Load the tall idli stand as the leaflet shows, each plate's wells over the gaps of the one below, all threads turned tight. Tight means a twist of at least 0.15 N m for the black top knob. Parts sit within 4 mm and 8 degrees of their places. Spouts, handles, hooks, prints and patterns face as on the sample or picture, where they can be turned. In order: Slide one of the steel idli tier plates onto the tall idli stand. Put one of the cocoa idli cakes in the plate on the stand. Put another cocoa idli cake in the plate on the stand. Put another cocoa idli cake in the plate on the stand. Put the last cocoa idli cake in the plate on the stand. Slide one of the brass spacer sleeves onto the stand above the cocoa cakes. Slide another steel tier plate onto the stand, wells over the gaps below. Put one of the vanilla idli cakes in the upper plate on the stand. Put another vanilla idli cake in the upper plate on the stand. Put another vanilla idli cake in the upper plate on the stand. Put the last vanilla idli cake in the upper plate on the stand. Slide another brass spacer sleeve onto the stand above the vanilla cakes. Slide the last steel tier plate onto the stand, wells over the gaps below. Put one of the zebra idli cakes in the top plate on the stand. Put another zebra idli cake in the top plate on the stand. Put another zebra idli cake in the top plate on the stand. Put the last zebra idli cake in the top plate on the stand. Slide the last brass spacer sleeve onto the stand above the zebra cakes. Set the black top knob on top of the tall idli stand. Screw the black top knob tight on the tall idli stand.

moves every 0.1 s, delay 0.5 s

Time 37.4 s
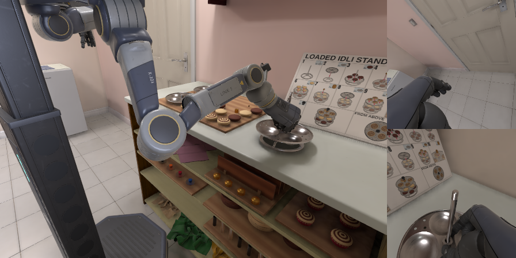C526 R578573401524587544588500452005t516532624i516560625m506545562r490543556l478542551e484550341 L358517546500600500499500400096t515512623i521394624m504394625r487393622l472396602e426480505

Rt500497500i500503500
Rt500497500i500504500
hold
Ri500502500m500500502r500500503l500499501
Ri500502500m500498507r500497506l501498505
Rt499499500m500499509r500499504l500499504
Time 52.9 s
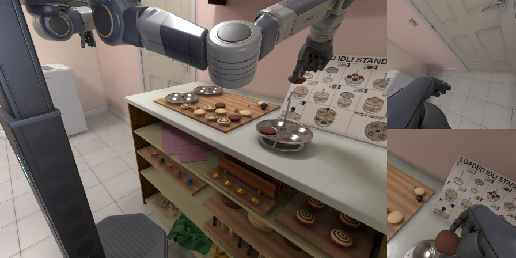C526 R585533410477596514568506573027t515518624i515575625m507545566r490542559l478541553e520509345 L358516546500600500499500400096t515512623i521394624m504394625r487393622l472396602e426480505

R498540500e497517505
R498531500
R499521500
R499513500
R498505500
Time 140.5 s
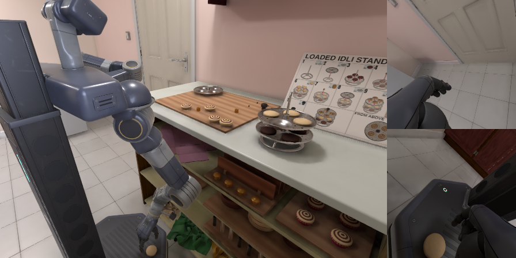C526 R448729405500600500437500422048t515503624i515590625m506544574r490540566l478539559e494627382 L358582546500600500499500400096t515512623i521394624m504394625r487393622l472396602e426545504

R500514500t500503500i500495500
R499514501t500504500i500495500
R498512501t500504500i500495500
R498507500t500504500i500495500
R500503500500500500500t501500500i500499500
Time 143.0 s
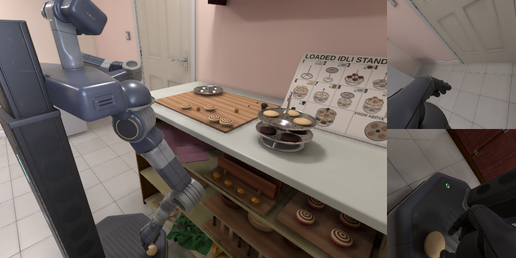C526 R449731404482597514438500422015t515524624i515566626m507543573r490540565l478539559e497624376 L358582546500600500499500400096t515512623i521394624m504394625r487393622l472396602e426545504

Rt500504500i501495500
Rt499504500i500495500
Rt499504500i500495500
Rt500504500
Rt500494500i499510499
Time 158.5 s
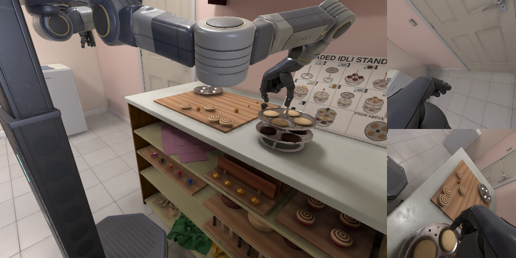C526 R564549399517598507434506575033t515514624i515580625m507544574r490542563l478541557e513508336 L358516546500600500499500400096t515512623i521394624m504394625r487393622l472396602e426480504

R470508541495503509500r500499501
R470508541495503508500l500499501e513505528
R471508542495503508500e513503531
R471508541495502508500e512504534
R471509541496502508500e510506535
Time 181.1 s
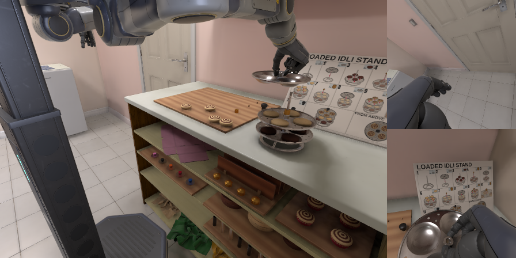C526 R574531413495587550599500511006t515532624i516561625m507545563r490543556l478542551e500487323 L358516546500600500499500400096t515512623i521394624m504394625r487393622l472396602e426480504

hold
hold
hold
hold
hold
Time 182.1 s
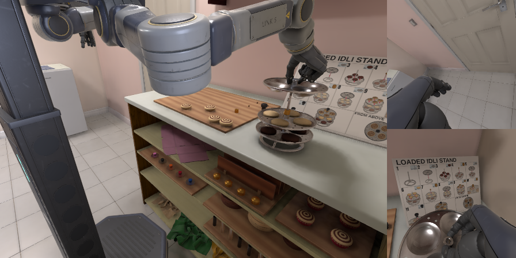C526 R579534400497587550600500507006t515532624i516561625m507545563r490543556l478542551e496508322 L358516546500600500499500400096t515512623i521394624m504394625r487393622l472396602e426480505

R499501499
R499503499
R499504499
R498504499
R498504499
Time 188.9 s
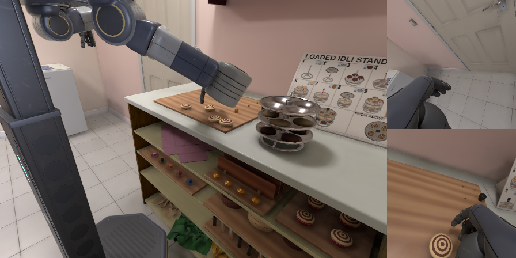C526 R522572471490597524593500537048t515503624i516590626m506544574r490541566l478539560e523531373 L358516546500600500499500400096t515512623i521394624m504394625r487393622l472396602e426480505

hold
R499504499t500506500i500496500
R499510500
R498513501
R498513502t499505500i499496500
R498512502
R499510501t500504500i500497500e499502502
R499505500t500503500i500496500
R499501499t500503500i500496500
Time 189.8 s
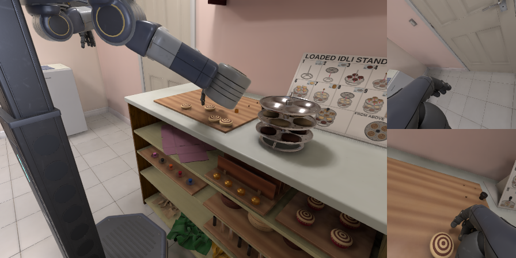C526 R522575471490597524593500537042t516508624i516586626m506544574r490541566l478539560e522532372 L358516546500600500499500400096t515512623i521394624m504394625r487393622l472396602e426480505

Rt500503500i500495500
Rt500504500i500495500
Rt500499500i500499500
Rt501504500i501495499m500500499l501501499
Rt501506499i501494499m500500497r500500497l501500497
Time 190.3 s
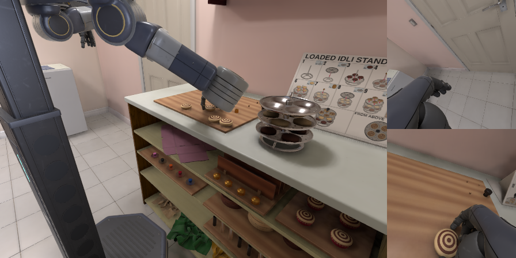C526 R522580472490597524593500537033t515514624i515581626m506544574r490541566l478539560e521534373 L358516546500600500499500400096t515512623i521394624m504394625r487393622l472396602e426480505

Rt501507499l501500497
Rt500507499m500500497r500500497
R499498499i500494500m500500497r500500497l500501498
R499490499m500500497
R500480499i500494499m500500497r500501498l500501498
R503468496e509485501
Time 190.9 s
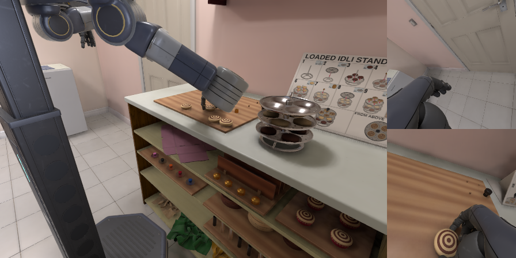C526 R522580472490597524593500537030t515515624i515577625m507544573r490541565l479539558e521534373 L358516546500600500499500400096t515512623i521394624m504394625r487393622l472396602e426480505

R508459492e511479495
R518460482500496500500e506478480
R527466472500493501500e500479464
R534474466500492501500e495480456
R537479464499492501500e491482457
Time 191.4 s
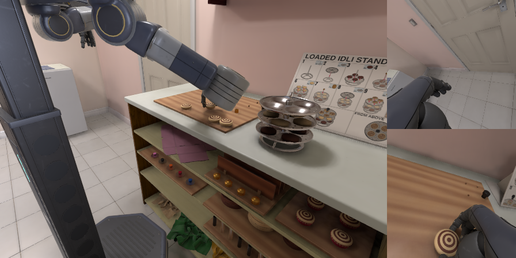C526 R522576472490597524593500537028t515516624i515576626m507544568r490541560l479540555e522532373 L358516546500600500499500400096t515512623i521394624m504394625r487393622l472396602e426480505

R538481463499492501500e488484461
R537481463500492501500e487484467
R536481464500492501500
R537481464499491501500
R537482463499491501500
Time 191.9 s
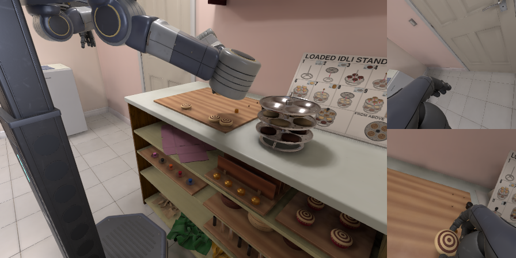C526 R533557461488597523590501544028t515517624i515575625m507544567r490541560l479540554e524521359 L358517546500600500499500400096t515512623i521394624m504394625r487393622l472396602e426480505

R536482463499492500500e495491490
R536481464499492500500e498490494
R536481464499492500500e502490499
R536482464499492501500e505490503
R537482464499492501500e509487508
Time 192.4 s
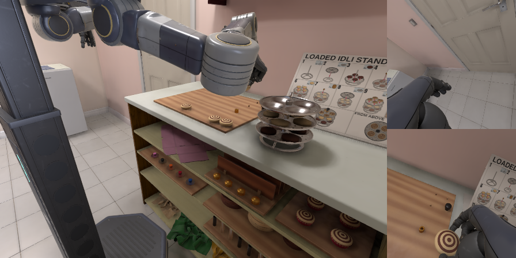C526 R554547441482597519582504557027t515517624i515575625m507544567r490541560l479540554e517514342 L358516546500600500499500400096t515512623i521394624m504394625r487393622l472396602e426480505

R537482464499491500500t500506500i501495500m500500499r500500499e511486512
R535487465499491500500e513487516
R527508472499494500500e509497513
R518529480500496500500e506508510
R509536490e501516506
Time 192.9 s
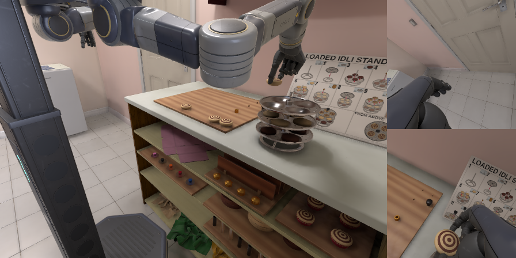C526 R574537420478596515572506569027t515517624i515575625m507544567r490541560l479540554e516508339 L358516546500600500499500400096t515512623i521394624m504394625r487393622l472396602e426480505

R502532497e499516503
R498523499e499512501
R498514499
R498506500
hold
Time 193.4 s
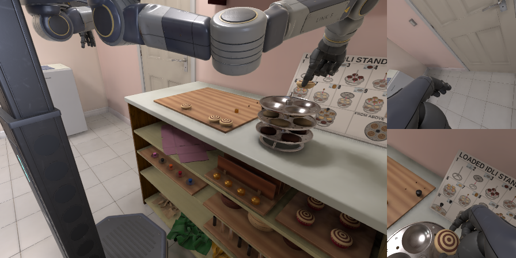C526 R591538404475596511562507578026t515518624i515575625m507544566r490541559l479540554e521506345 L358516546500600500499500400096t515512623i521394624m504394625r487393622l472396602e426480505

hold
hold
hold
hold
R498498500
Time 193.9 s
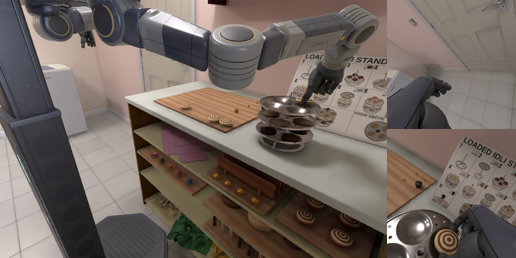C526 R592550403475596511562507578026t515518624i515575625m507544566r490541559l479540554e520512346 L358516546500600500499500400096t515512623i521394624m504394625r487393622l472396602e426480505

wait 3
R498501500t500502500i500497500
R498502499t500499500i500500501
R498500499t500499500i500502500
R498497500t500497500i500503500
R498494500t500496500i500504499
R499491500t500492500i500507500m500500502r500500502l500500501
R499487500t500488500i500512500m500500505r500500503l500500502
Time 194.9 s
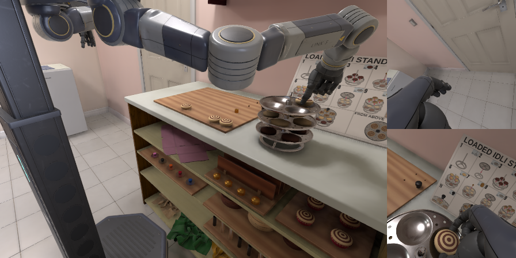C526 R592550403475596511562507578026t515518624i515575626m507544566r490541559l479540554e520512346 L358516546500600500499500400096t515512623i521394624m504394625r487393622l472396602e426480505

R497481501m500500506r500500503
R490473506500499500500m500500505r499500503l500500502
R482470512500497499500e499486494
R470483521499494498500m500500502r500500502l500500502
R461498528499493497500r500500502
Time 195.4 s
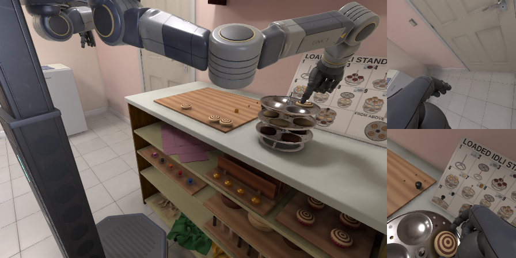C526 R592548403476596511562507578037t515511625i515583626m507544567r490541560l479540554e520511345 L358516546500600500499500400096t515512623i521394624m504394625r487393622l472396602e426480505

R457508531500492497500
R458510531501492497500r500499501l500500501e493513495
R458510531500492497500r500499501e495510497
R457510531500492497500l501499501e497508499
R457510531500493497500
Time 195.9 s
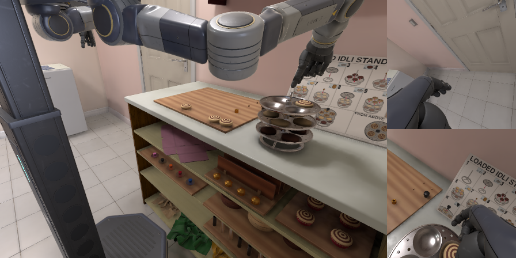C526 R582537410477597509557506582049t515503624i515590626m507544574r490541564l478540558e519507343 L358516546500600500499500400096t515512623i521394624m504394625r487393622l472396602e426480505

R457510531500493498500
R458510531500492498500
R458511531500492497500e505506510
R458510531500492497500e507503511
R457510531501492497500e509503515
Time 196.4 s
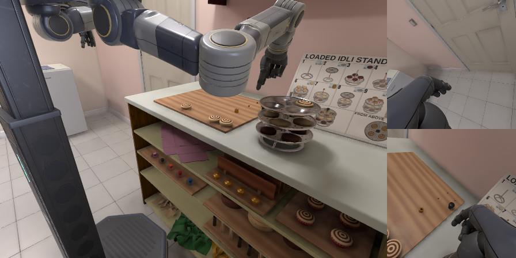C526 R560543428482598505545503589049t515503624i515590626m507544574r490540566l478540559e515513340 L358516546500600500499500400096t515512623i521394624m504394625r487393622l472396602e426480505

R457510531500492497500
R458510530500492497500
R458510531500493497500
R458511531500493497500e513502531
R458511531500492497500e513501534
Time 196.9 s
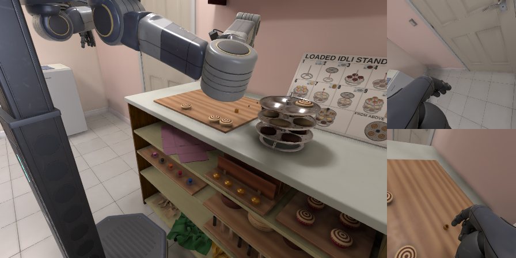C526 R537549445487599503531502595049t515503624i515590626m507544574r490540566l479539559e517517345 L358516546500600500499500400096t515512623i521394624m504394625r487393622l472396602e426480505

R458510530500492497500e511503538
R458511530501492497500e508506541
R459514529501492497500e505507542
R466521524500492497500e501509536
R475527517500493497500e497512526
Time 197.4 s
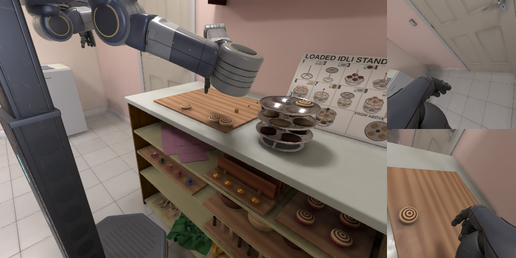C526 R515555463492600501517501599049t515503624i515590626m507544574r490540566l479539559e524519358 L358516546500600500499500400096t515512623i521394624m504394625r487393622l472396602e426480505

R486524509500495498500
R494518502501496499500
R499509499501498499500
hold
hold
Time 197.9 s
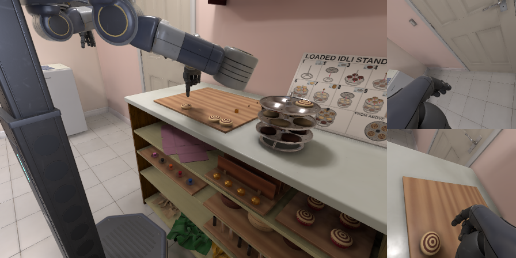C526 R495565478498600500502501600049t515503624i515590626m507544574r490540566l479539559e528522380 L358516547500600500499500400096t515512623i521394624m504394625r487393622l472396602e426480505

hold
hold
hold
R501500499
hold
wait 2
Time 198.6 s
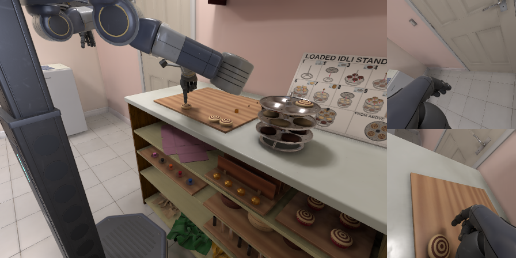C526 R492571480500600500497500600049t515503624i515590626m507544574r490540566l479539559e526526383 L358516546500600500499500400096t515512623i521394624m504394625r487393622l472396602e426480505

R499505498t500504500i500497500
R499510498
R500513498t500504500i500497500
R500514498t500504500i500497500
R500512498t500504500i500497500
R499510498t500504500i500496500
R499506498t500504500
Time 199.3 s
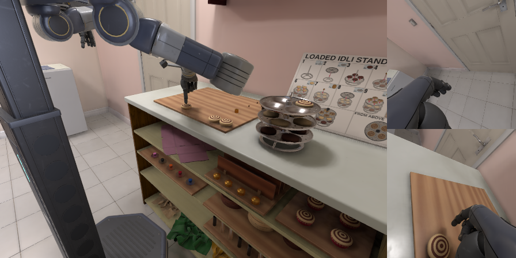C526 R493572480500600500497500600047t515504624i515590626m507544574r490540566l479539559e526526382 L358516546500600500499500400096t515512623i521394624m504394625r487393622l472396602e426480505

Ri500496500
Rt500503500i500496500
Rt500503500i500496500
Rt500503500i500495500
Rt500504500i500495500
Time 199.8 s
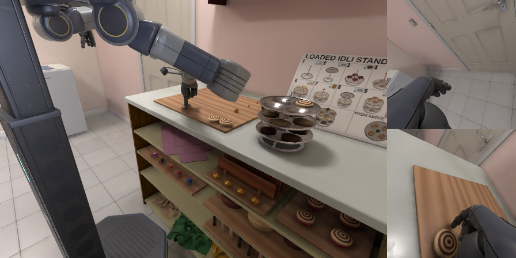C526 R493579479500600500497500600038t515510624i515584626m507544574r490540566l479539559e524530380 L358516546500600500499500400096t515512623i521394624m504394625r487393622l472396602e426480505

Rt501500500i500498500
Rt501505499i501495499m500500499r500500499l500500499
Rm500500497r500500497l500500497
R500498499t500507499i500494499
R500491499m500500497r500500497l501500497
R500481499m500500497r500500497e506488503
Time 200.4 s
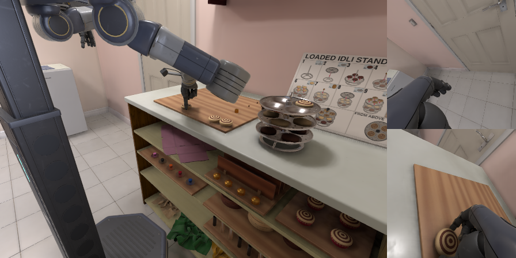C526 R493580479500600500497500600031t515515625i515578626m507544574r490540566l479539559e524531380 L358516546500600500499500400096t515512623i521394624m504394625r487393622l472396602e426480505

R502468496m500500497l500501498e509481501
R507460491e510477495
R518462480499498500500m500500497r500501498l500501499
R527470470499495500500
R533478464499495500500
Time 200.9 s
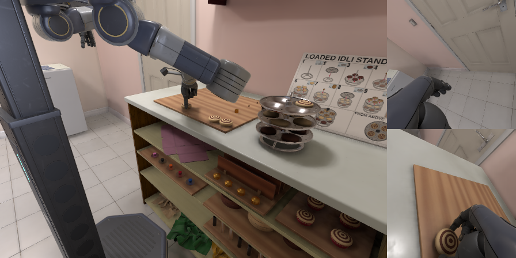C526 R493578479500600500497500600029t515516624i515576625m507544571r490540563l479539556e524530380 L358516546500600500499500400096t515512623i521394624m504394625r487393622l472396602e426480505

R535484461499495500500i501494500r500501499
R536487461499495500500e489491458
R537487461499495500500e487491463
R536487461498494500500e487493468
R536487462498494500500t499506500i500495499e487497473
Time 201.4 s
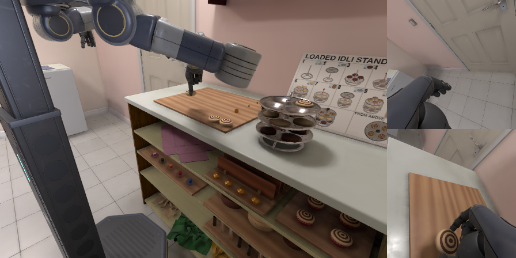C526 R499562473500600499495501600028t515517624i515576625m507544567r490540560l478541554e528519372 L358517547500600500499500400096t515512623i521394624m504394625r487393622l472396602e426480505

R536487462499495500500e488496478
R536487461499495499500e490494483
R535487461498495499500e492494486
R535487461498495500500e495491490
R536487462499495500500e497491493
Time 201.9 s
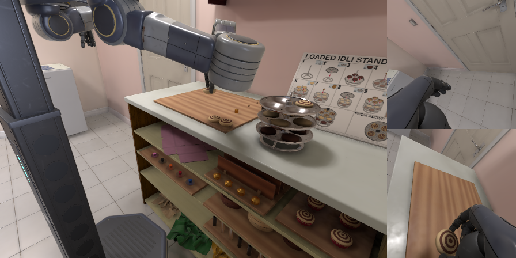C526 R520553450500600498484502599027t515517624i515574626m507544566r490541559l478541554e521514349 L358516546500600500499500400096t515512623i521394624m504394625r487393622l472396602e426480505

R536487462499495499500e499491496
R535487461498495499500e501489498
R535488461498495499500t502505499e504487501
R534493463499495500500e506488504
R532499466499495500500e506492506
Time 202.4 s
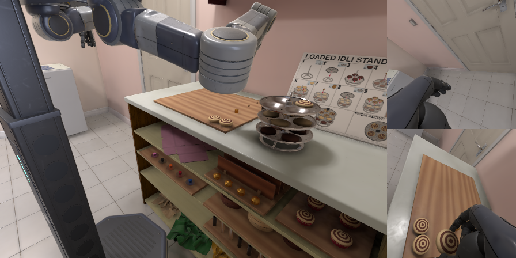C526 R540546428501600496475504597026t514518624i515574625m507544566r490541559l478541554e515511339 L358516546500600500499500400096t515512623i521394624m504394625r487393622l472396602e426480505

R520513478e504501505
R507524492499499499500
R499522499
R498513500t499504499
R498506500
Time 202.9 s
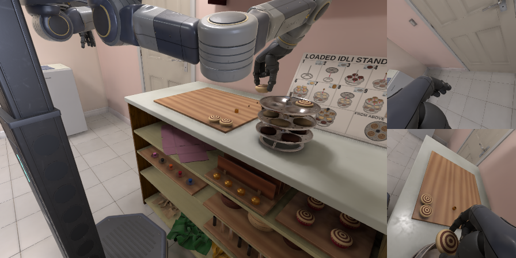C526 R558540409502600494467506594026t515518624i515574625m507544566r490541559l478541554e515506338 L358516546500600500499500400096t515512623i521394624m504394625r487393622l472396602e426480505

hold
Rt500506500i501494499
hold
hold
hold
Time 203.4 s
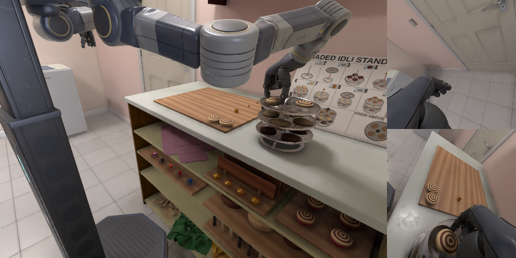C526 R566549401502600494463507593026t515518624i515574625m507544566r490541559l478541554e516509339 L358516546500600500499500400096t515512623i521394624m504394625r487393622l472396602e426480505

R498499500
hold
R498499500
hold
hold
